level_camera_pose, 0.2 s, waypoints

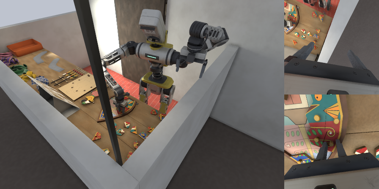R -180 924 851, 0 100 0, 87 0 -50, 28. L 235 421 654, 0 100 0, 87 0 -49, 110. Base. Camera 960, -1 66 75, 100 1 0
R455731463500600500587500450028 L559605413500600500587500451110 B500500500

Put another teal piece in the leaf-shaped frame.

R455730463500600500587500450028
